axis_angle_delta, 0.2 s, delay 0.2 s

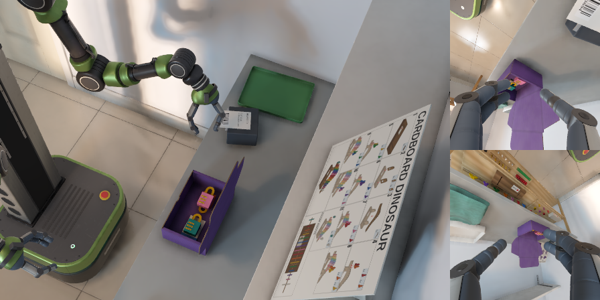R 405 -375 1022, 50 50 -71, -71 70 0, 59, tips 0 -39 145, 12 38 147, -12 38 146. L 608 225 970, 26 -49 -83, 85 52 -5, 48, tips 0 33 146, 12 -32 146, -12 -32 147. Base. Camera 1024 -696 2471, -18 49 -85, 91 40 4

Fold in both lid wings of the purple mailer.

right position: 8.1 4.9 -0.5; rotation: 0.20 0.93 0.32 6.8; gripper: 4.6; thumb: 0.0 0.9 0.0; index: 0.0 -0.8 0.0; middle: 0.0 -0.8 0.0
left position: 8.3 -2.2 2.4; rotation: -0.50 0.78 0.37 17.4; gripper: 5.2; thumb: 0.0 0.2 0.0; index: 0.0 -0.2 0.0; middle: 0.0 -0.2 0.0
base: -0.1 0.0 0.0
